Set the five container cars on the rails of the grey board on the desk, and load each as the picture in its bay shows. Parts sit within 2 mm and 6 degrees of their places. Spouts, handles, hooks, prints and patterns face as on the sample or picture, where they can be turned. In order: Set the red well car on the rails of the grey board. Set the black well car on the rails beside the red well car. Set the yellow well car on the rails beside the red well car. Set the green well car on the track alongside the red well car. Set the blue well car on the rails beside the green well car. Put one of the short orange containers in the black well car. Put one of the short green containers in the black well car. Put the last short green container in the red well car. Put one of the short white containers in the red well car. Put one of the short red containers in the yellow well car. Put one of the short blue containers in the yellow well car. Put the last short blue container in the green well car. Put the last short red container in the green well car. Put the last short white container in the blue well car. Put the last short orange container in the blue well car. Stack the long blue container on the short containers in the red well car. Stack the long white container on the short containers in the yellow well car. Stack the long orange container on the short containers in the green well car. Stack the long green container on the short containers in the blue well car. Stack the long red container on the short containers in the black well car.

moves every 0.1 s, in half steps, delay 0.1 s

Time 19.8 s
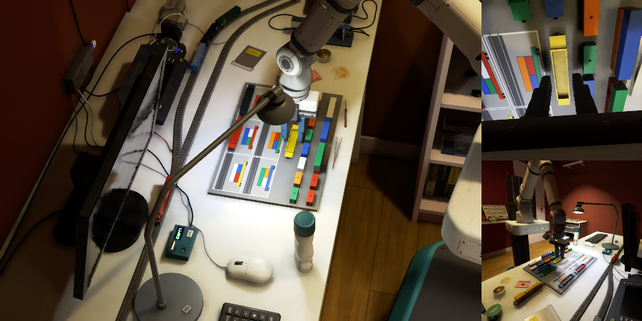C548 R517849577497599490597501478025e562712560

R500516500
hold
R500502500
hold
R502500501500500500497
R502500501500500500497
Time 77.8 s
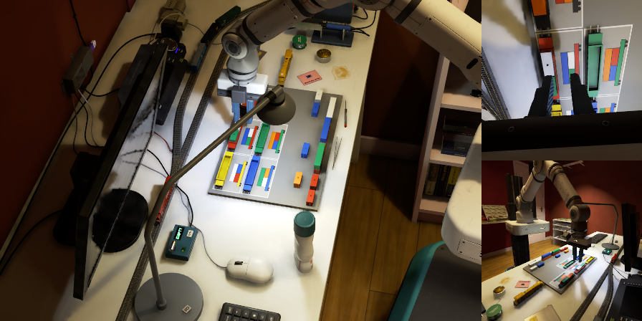C548 R489842585497600492598501478021e554722559

R577500422487500502500
R577500422487500502500
R577500422487500502500
R575498422487500502500
R575498420487500502500
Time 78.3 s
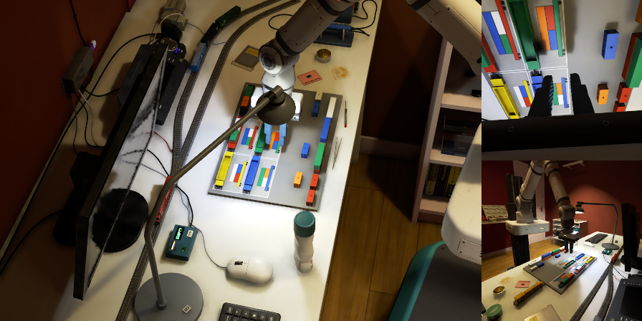C548 R510842563495598480597501478021e563707552

R572502425487500502500
R567508434489500503500
R551516450491500503500
R533522465493500502500
R517522480
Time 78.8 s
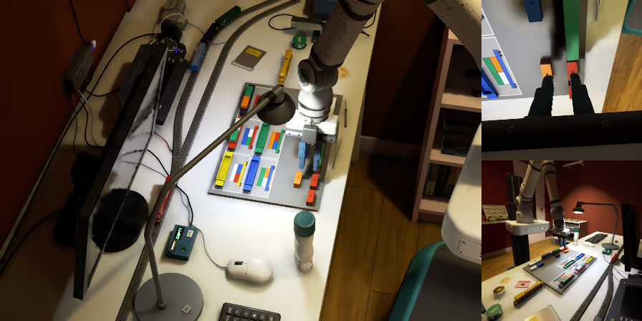C548 R526843547492596472597501478021e566702549

R507518492
R503510499
R500504500
hold
hold
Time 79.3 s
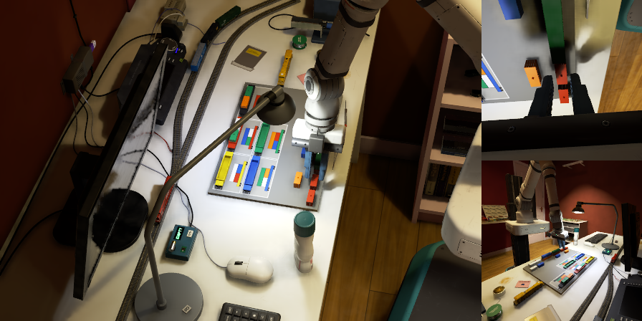C548 R528847545492595470597501478021e564704549

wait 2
R500508500
R499516502
R499516502
R502510501
R502504501
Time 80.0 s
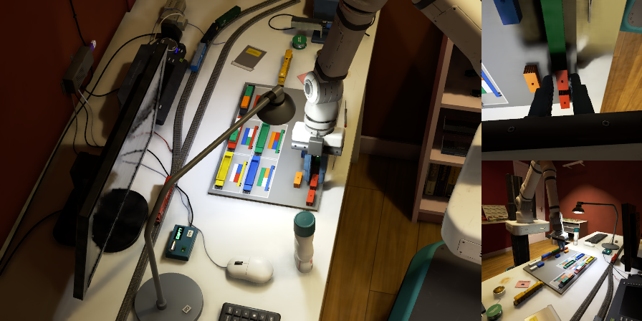C548 R528850545492595470597501478021e563706550

R500502500
hold
R500500500500500500497
R500500500500500500497
R500500500500500500497
R500500500500500500497
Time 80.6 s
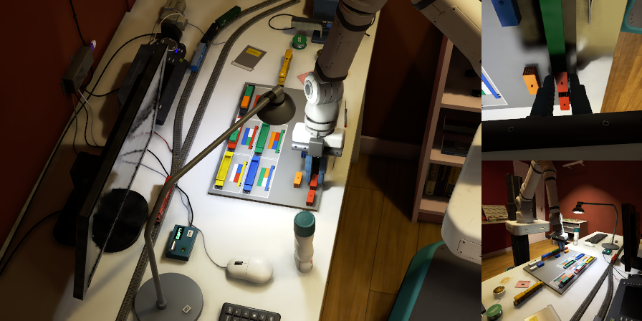C548 R528850545492595470597501478018e562707550

hold
R500498500500500500497
hold
R501500498500500500497
R500498500500500500497
R497490501500500500497
R491476501499500502497
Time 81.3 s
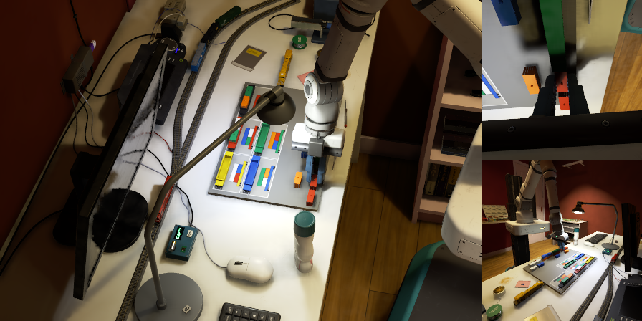C548 R528850545492595470597501478014e562707550

R473464504501500503497
R453456507501500504497
R427460511501500509497
R407470513503500511497
R396484516503500511497
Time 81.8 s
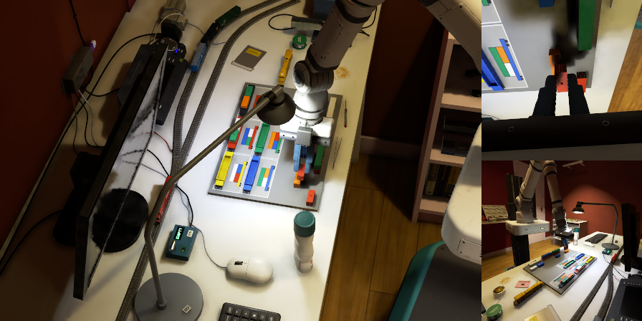C548 R518842546488595471597505477014e565703548

R391496516503500511497
R389506517504500514497
R389512517504500514497
R399518517503500511497
R415522514503500511497
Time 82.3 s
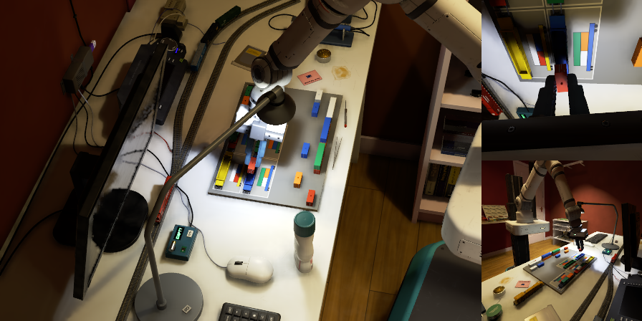C548 R487841551478594474596517478014e555715548

R438522509501500509497
R463516504502500507497
R482508502501500503497
R496502501499502502497
R500500500499502502497
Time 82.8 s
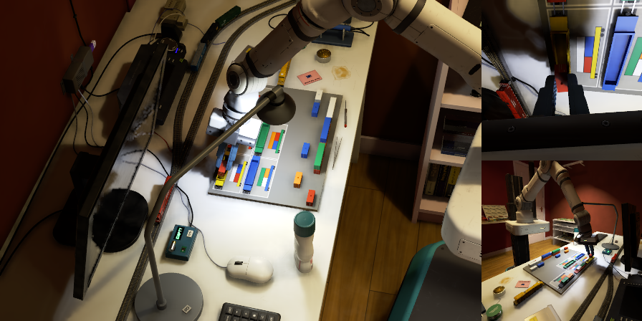C548 R476845553473593475595521478014e551721548

hold
hold
hold
R500506500
R502510501
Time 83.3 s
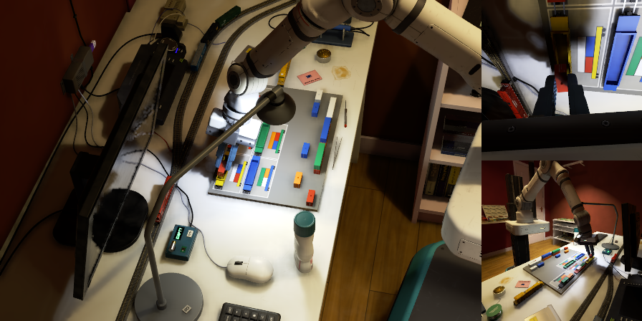C548 R476845553472593475595522478014e551721548

R503510499
R503504499501500498500
R501504498499498496497
R498504499497498491497
R498506499496500482497
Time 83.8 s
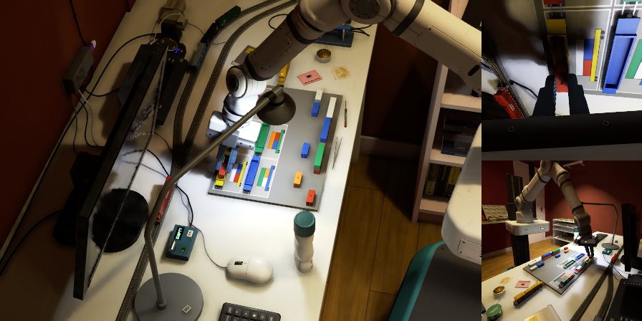C548 R476848552476593474596519478014e549723549

R496506499495500477497
R496506499495500477497
R499506502496500480510
R499502502497500489507
hold
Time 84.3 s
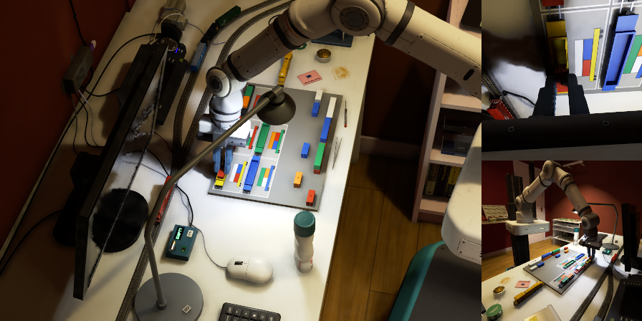C548 R475849552492595470598501478015e546730549

hold
R500498500
R500492500
R502482501
R504472501
R508466503503500499500
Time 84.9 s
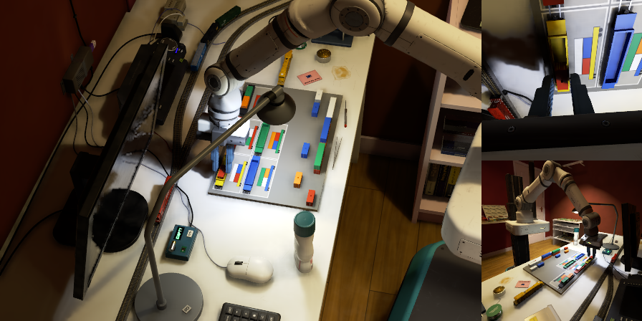C548 R475848552492595470598501478021e546729549

R525470508
R545476515504500499500
R572486524509500499500
R589494530511500497500
R599500533512500496500
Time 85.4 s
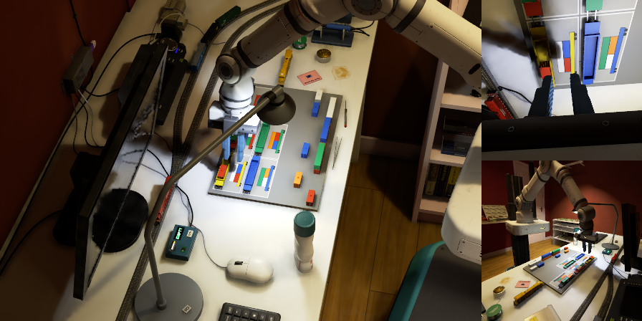C548 R487841556493596475597501478021e554717550

R602502536512500496500
R604506535512500496500
R604512535512500496500
R595522532511500497500
R580526527511500497500
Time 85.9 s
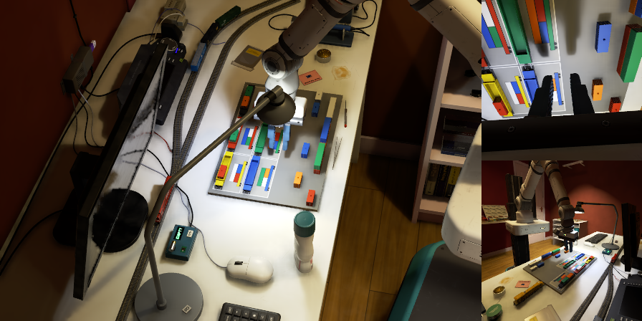C548 R511842565495599484597501478021e562708553

R557524519
R535518514505500497500
R517510506
hold
hold
